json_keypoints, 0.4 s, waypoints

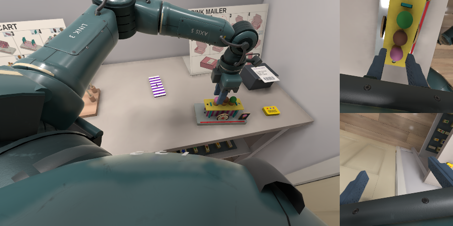R 331 -335 1143, 0 0 -100, 30 95 0, 110. L 491 64 911, 1 -1 -100, -86 -51 0, 36. Base. Head 31 53. Camera 94 38 1277, 52 31 -80, 51 -86 0
{"right": {"points": [331.1, -335.5, 1262.7, 311.9, -397.4, 1142.6, 350.5, -273.3, 1142.8]}, "left": {"points": [490.2, 64.9, 1031.1, 466.8, 49.3, 911.1, 514.9, 78.0, 911.1]}, "base": [0.0, 0.0, 0.000], "head": [0.535, 0.920]}

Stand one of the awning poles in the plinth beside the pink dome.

{"right": {"points": [330.8, -335.3, 1262.6, 311.7, -397.4, 1142.6, 350.2, -273.2, 1142.6]}, "left": {"points": [465.4, 120.8, 1079.0, 444.7, 107.8, 958.9, 487.9, 133.0, 959.1]}, "base": [-0.2, 0.3, 0.000], "head": [0.534, 0.918]}
